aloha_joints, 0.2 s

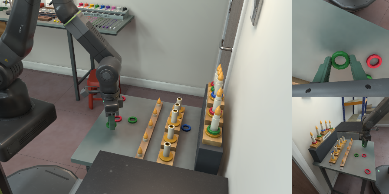R joints 72 39 101 0 40 -17, 128 -424 56, 0 0 -100, 82 58 0, 37. Torso joints 420. Base. Camera -545 -816 680, 78 30 -54, 38 -93 4
[1.258, 0.675, 1.768, 0.000, 0.695, -0.303, 0.34, 0.420, 0.000, 0.000, 0.000]

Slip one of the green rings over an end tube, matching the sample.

[1.313, 0.718, 1.606, 0.001, 0.815, -0.480, 0.31, 0.420, 0.000, 0.000, 0.000]
